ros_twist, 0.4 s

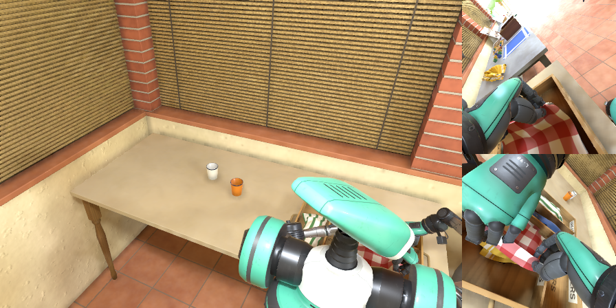R 532 -215 900, 1 0 -100, 1 100 0, 0, tips 16 37 123, 21 56 124, 4 47 125, -13 47 122, -28 50 109. L 401 -215 898, 0 0 -100, -1 100 0, 0, tips 14 -35 125, 22 -49 125, 4 -51 125, -13 -47 122, -28 -49 109. Base. Camera -556 8 1915, 76 38 -54, 44 -90 -1

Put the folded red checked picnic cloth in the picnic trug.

right_twist: {linear: {x: -0.001, y: -0.016, z: -0.018}, angular: {x: 0.00, y: 0.00, z: 0.00}}
right_gripper: {position: 0.000}
right_thumb: {thumb_x: 0.000, thumb_y: 0.000, thumb_z: 0.000}
right_index: {index_x: 0.000, index_y: 0.000, index_z: 0.000}
right_middle: {middle_x: 0.000, middle_y: 0.000, middle_z: 0.000}
right_ring: {ring_x: 0.000, ring_y: 0.000, ring_z: 0.000}
right_little: {little_x: 0.000, little_y: 0.000, little_z: 0.000}
left_twist: {linear: {x: -0.003, y: -0.016, z: -0.020}, angular: {x: 0.00, y: 0.00, z: 0.00}}
left_gripper: {position: 0.000}
left_thumb: {thumb_x: 0.000, thumb_y: 0.000, thumb_z: 0.000}
left_index: {index_x: 0.000, index_y: 0.000, index_z: 0.000}
left_middle: {middle_x: 0.000, middle_y: 0.000, middle_z: 0.000}
left_ring: {ring_x: 0.000, ring_y: 0.000, ring_z: 0.000}
left_little: {little_x: 0.000, little_y: 0.000, little_z: 0.000}
cmd_vel: {linear: {x: 0.000, y: 0.000}, angular: {z: 0.000}}
